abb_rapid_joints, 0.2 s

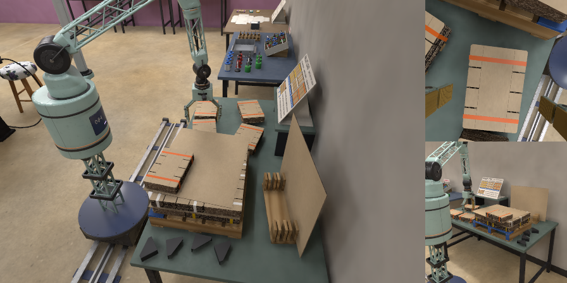R joints -27 60 114 -3 8 109, 630 309 139, -2 -2 -100, -98 -20 2, 175. Torso joints 344. Base. Camera 939 -1007 1055, -15 76 -63, 99 17 -3
MoveAbsJ [-27.4,59.8,113.7,-3.2,7.7,109.3], vmax, fine, tool0;
g_MoveTo 174.6;
Set_torso [344.0];
Set_base [0.0,0.0,0.0];

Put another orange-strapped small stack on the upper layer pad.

MoveAbsJ [-27.7,62.4,112.7,1.4,5.0,104.6], vmax, fine, tool0;
Set_base [0.0,-0.1,0.0];
